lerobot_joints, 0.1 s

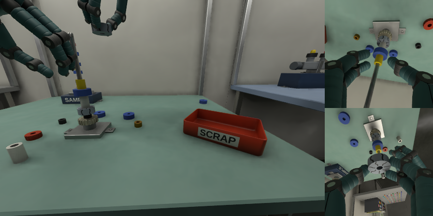R joints 125 60 -66 102 109 -74 -78, 504 -1 261, 13 46 -88, -89 45 10, 28, tips 0 -24 145, 12 25 147, -12 19 145. L joints 144 77 -107 128 -87 48 148, 483 93 169, 35 -35 -87, 43 88 -19, 29, tips 0 24 145, 12 -23 147, -12 -22 147. Torso joints 376. Base. Head -19 18. Camera 183 -30 164, 90 -31 -30, -32 -95 0
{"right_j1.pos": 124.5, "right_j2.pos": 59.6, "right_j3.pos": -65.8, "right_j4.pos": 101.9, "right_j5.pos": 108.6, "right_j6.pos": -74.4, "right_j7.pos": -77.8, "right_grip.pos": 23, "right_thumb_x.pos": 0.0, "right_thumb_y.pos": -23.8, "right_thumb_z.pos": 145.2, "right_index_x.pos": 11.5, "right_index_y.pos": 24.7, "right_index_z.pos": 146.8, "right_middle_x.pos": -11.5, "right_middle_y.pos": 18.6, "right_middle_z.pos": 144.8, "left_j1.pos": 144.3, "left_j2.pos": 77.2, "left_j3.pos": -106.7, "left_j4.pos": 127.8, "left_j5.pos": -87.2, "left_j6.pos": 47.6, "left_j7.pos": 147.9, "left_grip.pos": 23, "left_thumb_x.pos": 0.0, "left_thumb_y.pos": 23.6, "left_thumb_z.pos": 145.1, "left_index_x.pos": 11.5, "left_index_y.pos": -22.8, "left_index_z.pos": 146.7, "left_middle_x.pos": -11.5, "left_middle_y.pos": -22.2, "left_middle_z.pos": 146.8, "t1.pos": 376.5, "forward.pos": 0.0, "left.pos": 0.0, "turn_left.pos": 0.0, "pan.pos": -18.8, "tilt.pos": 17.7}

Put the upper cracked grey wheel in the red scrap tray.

{"right_j1.pos": 119.0, "right_j2.pos": 67.4, "right_j3.pos": -63.9, "right_j4.pos": 108.5, "right_j5.pos": 110.4, "right_j6.pos": -73.6, "right_j7.pos": -84.2, "right_grip.pos": 11, "right_thumb_x.pos": 0.0, "right_thumb_y.pos": -16.7, "right_thumb_z.pos": 143.3, "right_index_x.pos": 11.5, "right_index_y.pos": 15.0, "right_index_z.pos": 144.7, "right_middle_x.pos": -11.5, "right_middle_y.pos": 18.5, "right_middle_z.pos": 144.7, "left_j1.pos": 141.7, "left_j2.pos": 72.8, "left_j3.pos": -106.8, "left_j4.pos": 123.0, "left_j5.pos": -88.4, "left_j6.pos": 45.8, "left_j7.pos": 147.6, "left_grip.pos": 23, "left_thumb_x.pos": 0.0, "left_thumb_y.pos": 23.7, "left_thumb_z.pos": 145.1, "left_index_x.pos": 11.5, "left_index_y.pos": -22.7, "left_index_z.pos": 145.9, "left_middle_x.pos": -11.5, "left_middle_y.pos": -22.3, "left_middle_z.pos": 146.9, "t1.pos": 376.9, "forward.pos": 0.0, "left.pos": 0.0, "turn_left.pos": 0.0, "pan.pos": -18.7, "tilt.pos": 17.7}
